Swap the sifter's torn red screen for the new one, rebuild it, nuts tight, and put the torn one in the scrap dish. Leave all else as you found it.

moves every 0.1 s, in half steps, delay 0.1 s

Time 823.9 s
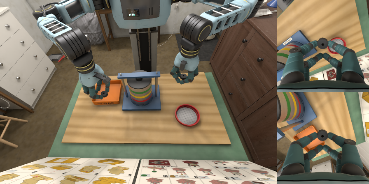C554 R451606327500600500432500426022t519481631i519518631m481507628r481493628e404557387 L538614342501600501578500437021t519518631i519481631m481494627r481507628e598560389

R500620504498632500500i501486495 L500648504498534500500
R500624504498620500500i501486495 L500624504498522500500e486544497
R500628504498600500500 L500592502498512500500e486530495
R500614504500570500500 L498554502t500496499i500507498m500501500r500499500
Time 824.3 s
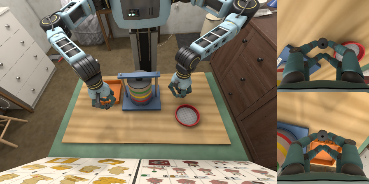C554 R450628326499600500400499495021t518481631i519518631m481506628r481494628e405566388 L538638343501600501564500423021t519518631i519481631m481494627r481507628e596568389

R500586504500540500500 L498526502t500501500i500501500m500500501r500501500
R500550504t500504499i500493498m500498499r500502499 Lt500502500i500498500m500498500r500502500
R500524504t501500500i500499500m500500499r500500499 Lt500504500i500496500m500496500r500504500
Rt500498500i500502500m500502500r500498500 Lt500508500i500491500m500486501r500513501
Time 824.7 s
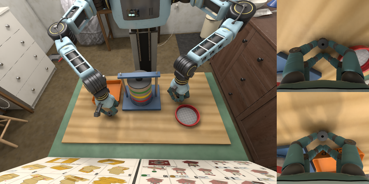C554 R450643327499600501402499519022t518480631i519518631m481507628r481493628e407571388 L538643343501600500563500422025t519521631i519480631m481493628r481509628e595569389

Rt500496500i500504500m500504500r500496500 Lt500508500i500490500m500484502r500515502
Rt500491500i500509500m500515502r500485502 Lt500504500i500490500m500486502r500514502
Ri500509500m500516502r500484502 Li500492500m500491502r500509502
Rt500497500i500505500m500514502r500486502 Lt500499500i500496500m500494501
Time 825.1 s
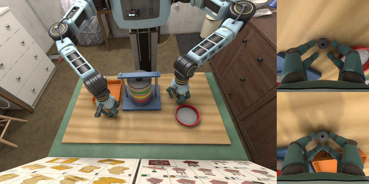C554 R450643327499600500402499519035t518474631i519524631m481515629r481485629e407572388 L538643343501600500563500423042t519528631i519470631m481478630r481523630e595569389

Ri500501500m500509502r500491502 Li500502500r500503501
Rm500505501r500495501 Li500505500
hold
hold
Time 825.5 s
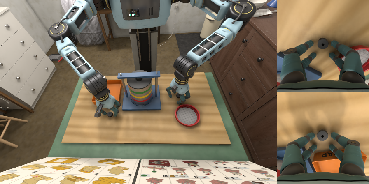C554 R450643327499600500402499519039t518472631i519527631m481526631r481474631e407571388 L538643343501600500563500423041t519527631i519471631m481474631r481526631e595569389

R500470502498502498500m500501500r500499500 L500470502t500502500i500499500m500497500r500504500
R500440502500512496500t500494500i500506500m500507500r500493500 L500438502500502500500i500499500r500505500
R498408504499544486500t500483500i500518500m500519500r500481500 L500394502500510500500r500503500
R496392504500580474500t500472500i500529500m500529500r500471500 L498366504500518500500r500501500
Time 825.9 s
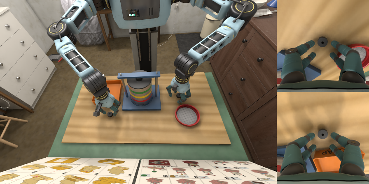C554 R451637327501600500403501523044t518469631i519530631m481529631r481471631e404568389 L538637343500600500563500422041t519529631i519471631m481471631r481529631e597566389

R496398504506606464500t500468500i500534500m500534500r500466500 L498346504500528500500
R494410502512618459500 L498340502500536500500
R494424502521622457500m500514499r500486499 L494340502502542500500r500499500
R496428502527622454500 L482344503502544500500
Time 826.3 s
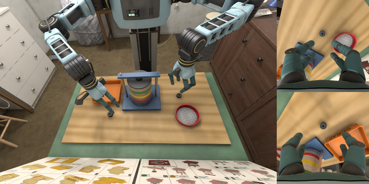C554 R450620327521598496437517576112t518436631i519564632m481563632r481436632e395565394 L537611343500600499548499413042t519529631i519471631m481471631r481530631e598556390

R498430502535618454500 L448362507502544500500e456442473
R496432502541616453500 L412388509500544500500e427444458
R496432504549612451500 L376436512500544500500
R496432504555608449500 L355480513500544500500
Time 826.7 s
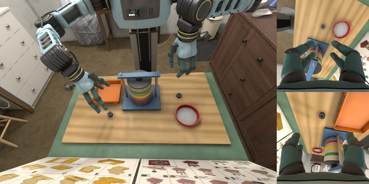C554 R451607327544590492509504600112t518434631i519567631m481566631r481434631e389565399 L527588343500600500523500403042t519529631i519471631m481471631r481529631e588547384

R498432506563604448500 L345514513500540500500
R501434510569600448500 L349526513500534500500
R505438520575594447500 L372528512500522502500
R512448531579588445500 L401522512498512502500
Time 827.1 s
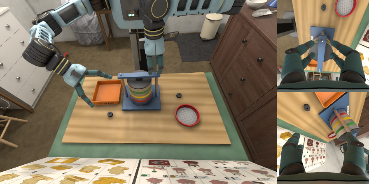C554 R450595328565576489560459569112t518434631i519567631m481566631r481434631e384564405 L501589345501600501500501400042t519529631i519471631m481471631r481529631e567546376

R517474545585582445500 L442514510
R523500553589578445500 L476506505498502502500
R523526555595572444500 L496502502
R523542553599564442500
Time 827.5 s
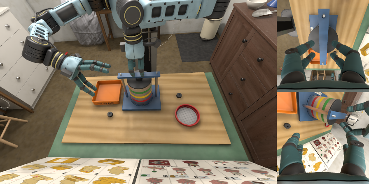C554 R453590334579559486561422512112t518434631i519567631m481566631r481434631e380566412 L490592346501600500497500400042t519529631i519471631m481471631r481529631e561547376

R519552549603556442500
R517556545607550441500
R517558541609544441500
R519562541611536441500
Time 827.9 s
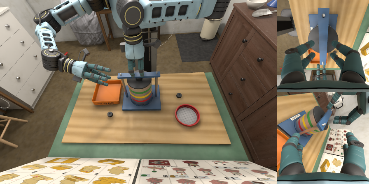C554 R457599343592535484517425436112t518434631i519567631m481566631r481434631e375571422 L490592346500600500497500400042t519529631i519471631m481471631r481529631e561547376

R517576541613528441500
R516588539607522443500
R514590531582514457500e520546493
R511580521552506473500
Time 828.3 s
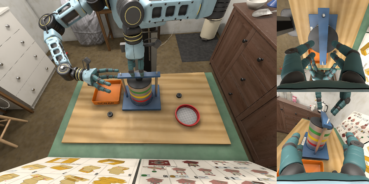C554 R460613350598511483485482403112t518434631i519567631m481566631r481434631e377578424 L490592346500600500497500400042t519529631i519471631m481471631r481529631e561547376

R507554512525502486500
hold
hold
hold
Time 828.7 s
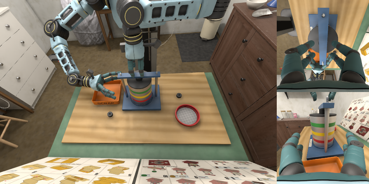C554 R460621351598505483483500401112t518434631i519567631m481566631r481434631e379582423 L490592346500600500497500400042t519529631i519471631m481471631r481529631e561547376

hold
hold
hold
R504498502 L504498502
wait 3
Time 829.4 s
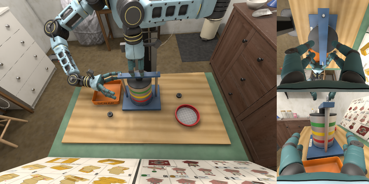C554 R461621352598505483483500401112t518434631i519567631m481566631r481434631e379582422 L491592346500600500497500400042t519529631i519471631m481471631r481529631e561547376

R502498502 L502516502
L502530502
L502538502
L502534502t500494500i500506500m500505500r500494500
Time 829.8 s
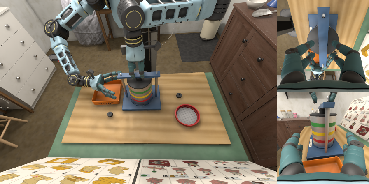C554 R461621352598505483483500401112t518434631i519567631m481566631r481434631e379582422 L491596346500600500497500400042t519529631i519471631m481471631r481529631e561549375

L502522502t500488500i500512500m500511500r500488500
R502498502 Lt500488500i500512500m500511500r500488500
Lt500490500i500510500m500511500r500490500
Lt500495498i500509497m500508498r500491497
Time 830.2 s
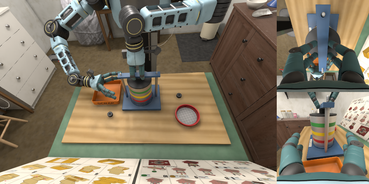C554 R461621351598505483483500401112t518434631i519567631m481566631r481434631e379582422 L491599346500600500497500400022t519519631i519480632m481480631r481519631e561550375

Lt500485493i500525488m500523490r500476489
Lt500475486i500538476m500536478r500463477
Lt500474486i500540474m500538476r500462475
R506498502 L502496504i500539475
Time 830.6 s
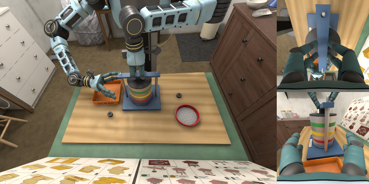C554 R461621351598505483483500401112t518434631i519567631m481566631r481434631e379582422 L491599346500600500497500400019t519517630i519482631m481482630r481517630e561550375

R524498499 L502478504
R546498493 L502454504
R568500490 L503420510
R579500487 L503396524
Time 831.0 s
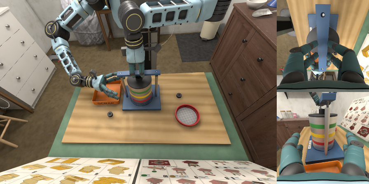C554 R467621350598505483483500401112t518434631i519567631m481566631r481434631e381583420 L491592346500600500497500400019t519517630i519482631m481482630r481517630e561547376

R583502487 L504404560
R579502489 L502430594e519458511
R568502492 L503472622e529464512
R552500493 L504508634e529482508
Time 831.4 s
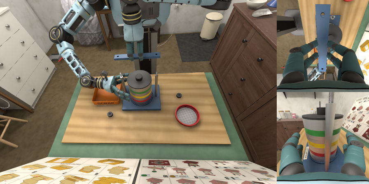C554 R481622348598505483483500401112t518434631i519567631m481566631r481434631e387588414 L491579360500600499497499400019t519517630i519482631m481482630r481517630e564539377

R542500495 L504550626e524504503
R534500496 L502584606
R524500499 L503614574
L503632548
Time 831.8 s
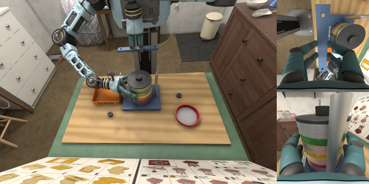C554 R487622347598505483483500401112t518434631i519567631m481566631r481434631e390590412 L491591379500600499497499400019t519517630i519482631m481482630r481517630e567542377

L503642524
L503644512
L502644506
L502642504
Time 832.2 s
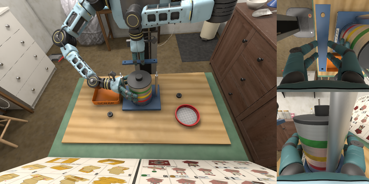C554 R488622346598505483483500401112t518434631i519567631m481566631r481434631e390590411 L491617381500600500497500400019t519517630i519482631m481482630r481517630e566553376

L502636504
L502624504
L502598504
Rt500506500i500494500m500494500r500506500 L502566502t500481492i500532483m500530484r500471484
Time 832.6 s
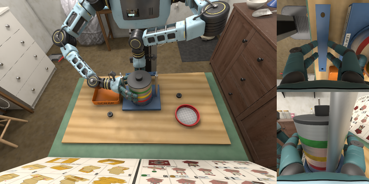C554 R488622346598505483483500401112t518434631i519567631m481566631r481434631e390590412 L491639381501600500497500400019t519517630i519482631m481482630r481517630e564564376

Rt500512500i500487500m500488500r500512500 L502534502t500493498i500512496m500511496r500489496
Rt500511500m500488500 L502514502t500501500i500499500m500499500r500501500
Rt500504501i500494502m500493502r500506502 Lt500503500i500497500m500497500r500503500
Rt500516504i500472506m500472505r500527505 Lt500504500i500495500m500495500r500504500
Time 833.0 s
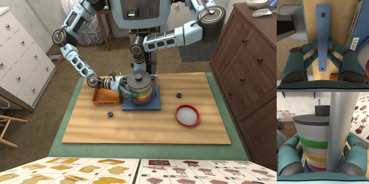C554 R488622347598505483483500401108t518440630i519563630m481562630r481439630e390590411 L491643381500600500497500400023t519520630i519481631m481480631r481519631e564566376

Rt500530504i500452503m500453502r500547502 Lt500509500i500489500m500490500r500511500
Rt500535503i500445500m500446499r500554499 Lt500510500i500488500m500489500r500512500
Rm500447498 Lt500507500i500488500m500489500r500512500
Rt500534502 Li500491500m500492500r500509500
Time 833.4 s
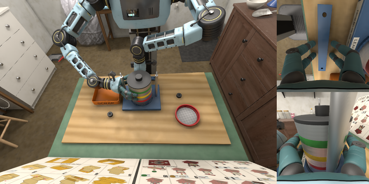C554 R487622347598505483483500401105t518441631i519561632m481560632r481440632e390590412 L491644381500600500497500400042t519529630i519471630m481471630r481529630e564567376

Lt500500501i500493501m500494501r500507501
Lt500497500i500505500m500505500r500495500
Lt500488498i500522496m500521496r500478496
Lt500478493i500537487m500536487r500463487
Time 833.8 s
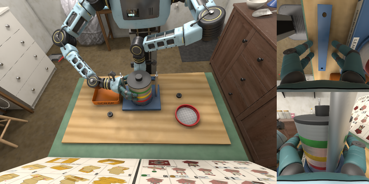C554 R487622347598505483483500401105t518441631i519561632m481560632r481440632e390590412 L491644381500600500497500400037t519526630i519473630m481473630r481527630e564567376

Lt500477491i500536484m500536484r500464484
Lt500510503i500487503m500489503r500512503
Lt500512503i500484503m500486503r500514503
Lt500514503i500483503m500484503r500516503
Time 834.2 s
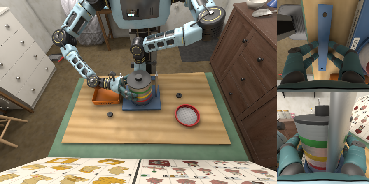C554 R487622347598505483483500401105t518441631i519561632m481560632r481440632e390590412 L491644382500600500497500400031t519524630i519477630m481477630r481523630e564567376

Lt500511502i500492502m500491502r500513502
Lt499508501i500496501m500495501
hold
Lt500503500i500499500
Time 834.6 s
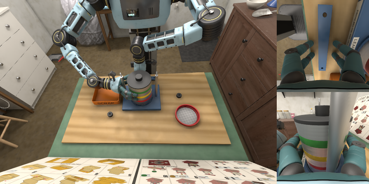C554 R487622347598505483483500401105t518441631i519561632m481560632r481440632e390590412 L491643381500600500497500400049t518534632i519469631m481469631r481534632e564566376

Lt500501500m500499500r500501500
Lt500498500i500500499
Lt500497500i500501500r500499500
Lt500496500m500501500
R502488502 Lt500495499i500502500r500498499
R502474502 Lt500495499m500502500r500498499
R502448502 Lt500495499r500497499
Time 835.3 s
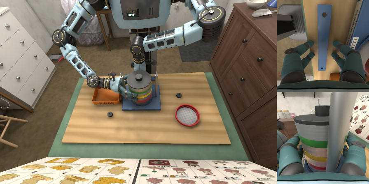C554 R488621347598505483483500401105t518441631i519561632m481560632r481440632e389589412 L491643381500600500497500400045t518531631i519470631m481469631r481532631e564566376

R502426502 Lm500503500
R502400502 Lr500498500
R502384502 Li500501500m500503500
R502376502e475432491 L502502502t500501500i500501500m500503500
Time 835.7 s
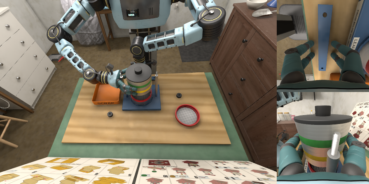C554 R488606346598506483483500402105t518441631i519561632m481560632r481440632e385581411 L491643381500600500497500400042t518528631i519471631m481469631r481530631e564567376

R500376502e477420489 L502498502
R492378504e476410495 L502478502498498500500i500501500m500504500
R476386507e474412508 L502450502498490500500t500507500i500494500m500497500r500506500
R445414513 L504412506500462500500t500518500i500482500m500482500r500518500
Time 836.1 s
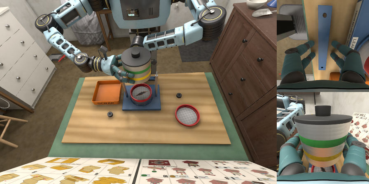C554 R486585347598506483483500402105t518441631i519561632m481560632r481440632e380566411 L491640381500600500498500400044t518530631i519470631m481471631r481530631e565565376

R413442519 L506390506500432500500t500529500i500470500m500470500r500529500e520452499
R391470523 L505394484500416500500t500530500i500468500m500467500r500531500e514450499
R383488523 L503416452502420500500
R385498521 L501454410502440500500r500512499
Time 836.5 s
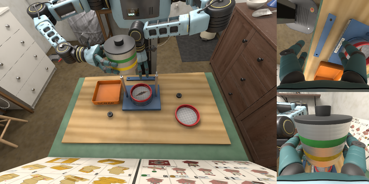C554 R469577350598505483483500402105t518441631i519561632m481560632r481440632e374560423 L492623379500600500541500409109t518564631i519438632m481438632r481562632e567557376

R391498519 L501480378502464500500
R411500515 L500500362
R435500514 L500508364
R463500510 L499520392
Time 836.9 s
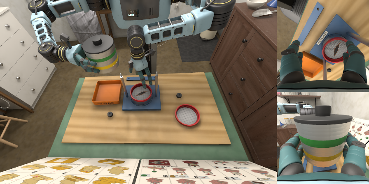C554 R452577353598505483483500402105t518441631i519561632m481560632r481440632e371559433 L491621356500600502555501416112t518566631i519434631m481434631r481566631e565557375

L502528428496500500500
L502524464
hold
hold
